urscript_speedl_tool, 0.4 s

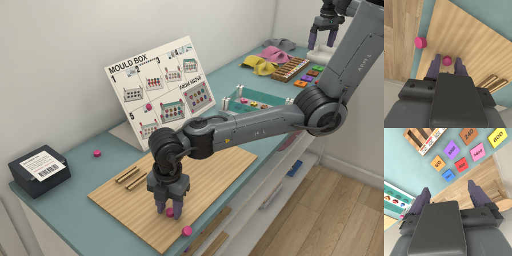R 565 457 1312, 0 100 0, 93 0 37, 94. L -54 629 540, 0 100 0, -91 0 40, 37. Base. Camera 655, 0 57 82, 100 -1 0

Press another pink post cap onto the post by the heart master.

speedl(in_tool([0.000, 0.000, 0.000, 0.00, 0.00, 0.00]), a=5) # right
rq_move(0) # right
speedl(in_tool([0.000, 0.000, 0.007, 0.01, 0.00, 0.00]), a=5) # left
rq_move(255) # left
set_base([0.000, 0.000, 0.000])
